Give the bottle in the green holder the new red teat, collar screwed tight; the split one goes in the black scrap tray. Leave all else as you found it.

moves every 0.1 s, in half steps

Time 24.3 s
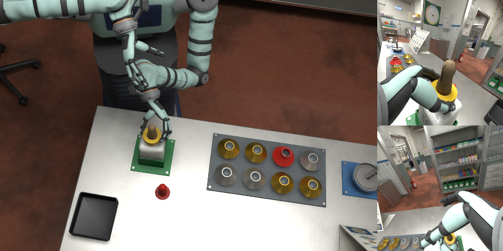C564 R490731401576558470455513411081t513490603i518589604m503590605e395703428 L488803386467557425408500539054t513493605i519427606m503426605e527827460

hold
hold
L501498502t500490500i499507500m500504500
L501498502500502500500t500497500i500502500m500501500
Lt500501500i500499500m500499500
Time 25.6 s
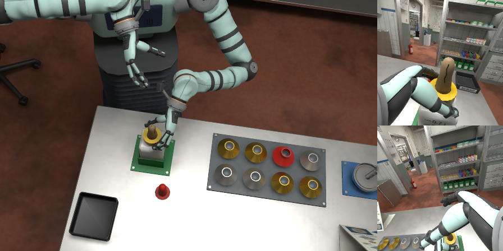C564 R491731401576558470455513411081t513490603i518589604m503590605e395703428 L487805386422559479474500597071t513503605i518420606m503419605e572808456

L502492493501588502500
L505492488501582502500e514434462
L504492486501578502500e466488456
L495492491501584502500e434500440
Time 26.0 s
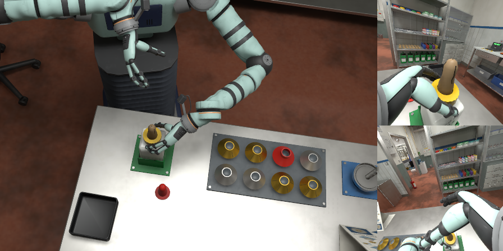C564 R491731401576558470455513411081t513490603i518589604m503590605e395703428 L488804385425558530537498593070t513502605i518420606m503419605e577794448

L490492495499592502500
L489492499499588504500
L492494500501570502500
L496494501500546500500
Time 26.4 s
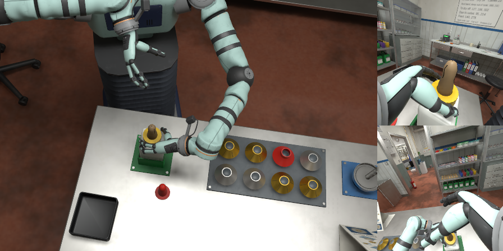C564 R491731401576558470455513412081t513490603i518589604m503590605e395703428 L488804385452557567582500558070t513502605i518420606m503419605e558788432

L499496502499522498500e460488479
hold
hold
hold
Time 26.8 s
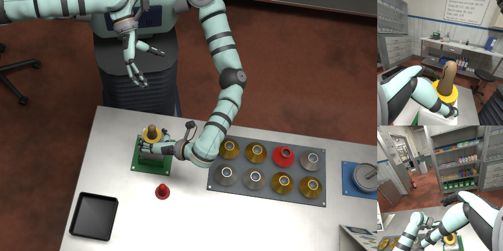C564 R490731401576558470455513411081t513490603i518589604m503590605e395703428 L488803385463557573589500545070t513502605i518420606m503419605e553786429

Lt500496500i500503500m500505500
hold
Lt500496500i500503500m500505500
Lt500496500i500503500m500505500
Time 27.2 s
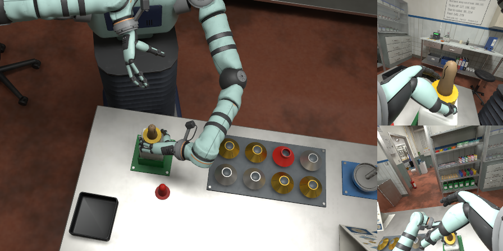C564 R490731401576558470455513411081t513490603i518589604m503590605e395703428 L488803385463557573589500545062t513498605i518423606m503424605e553786429

Lt500496500i500503500m500505500
Lt500496500i500503500m500505500
Lt500501500i500503500m501500500
Li500503500
Li500499500
Lt500495500i500501500m500502500
Lt500489500i500505500m499504500
Lt500485500i500508500m499505500
L501496504500494500500i500508500m500505500
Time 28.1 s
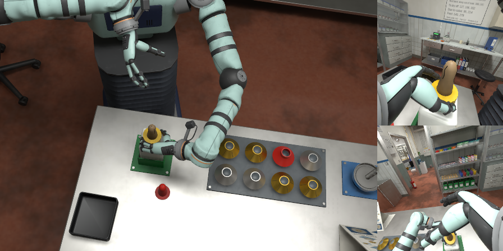C564 R490731401576558470455513411081t513490603i518589604m503590605e395703428 L488803385463557573589500546055t513494605i518427606m503427605e553786429

L501498504500480500500t500486499m500506499
L504498505500462500500t501487499i500508500m500507499
L506498507500444500500
L507498508500430500500
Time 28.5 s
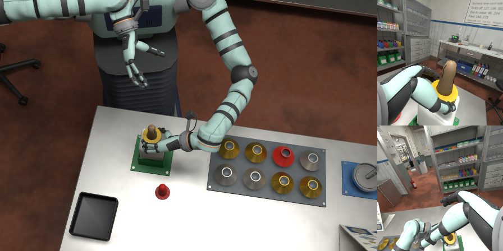C564 R490731401576558470455513411081t513490603i518589604m503590605e395703428 L488803385441558557569499573054t513494605i518427606m503427605e564792437

L507498510500426500500
L505500511500426500500
L503500510500426500500e550506554
L500500513498428501500e526520544
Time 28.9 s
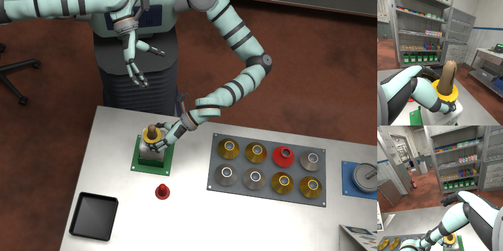C564 R490730401576558470455513411081t513490603i518589604m503590605e395703428 L488803385420558516519499598054t514494605i519427606m504427605e579795451

L498500513498428501500e496546535
L497500511501426502500e465572523
L496498507501426502500e437582513
L496498507500424500500
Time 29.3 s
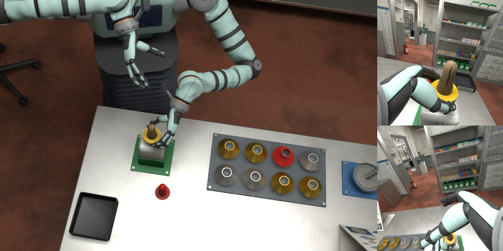C564 R491731401576558470455513411081t513490603i518589604m503590605e395703428 L488803386422558476471500596054t514494605i519427606m504427605e573808456

L494498508500424500500
L492498509500424500500
L492498507499424498500e336572518
L493498506499430498500e341552527
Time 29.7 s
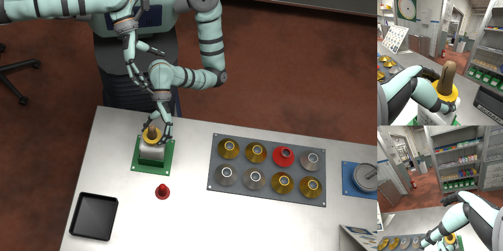C564 R490731401576558470455513411081t513490603i518589604m503590605e395703428 L488803385451557434420500560054t513494605i518428606m503428605e544825458

L494498508500446500500e382524519
L495498506500464500500e427506507
L499498502499482498500
hold
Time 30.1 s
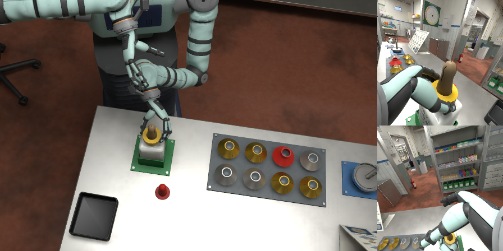C564 R490731401576558470455513411081t513490603i518589604m503590605e395703428 L488803386467557425408500540054t513494605i518428606m503428605e526828460

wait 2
Lt500492500i499505500m501504500
Lt500499500i500501500m500501500
L501498502500502500500t500501500i500499500m500499500
L501498502500506500500t500501500i500498500m500498500
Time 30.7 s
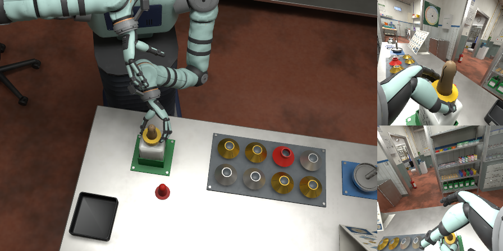C564 R490731401576558470455513411081t513490603i518589604m503590605e395703428 L488803386467557425409500541057t513496605i518427606m503427605e526828460

L502498501500524500500t500502500i500498500m500498500
L506498498501544502500t500503500i500498500m500497500e588488488
L507498496501568502500t500506500i500495500m500494500
L507498496502590499500e676436483
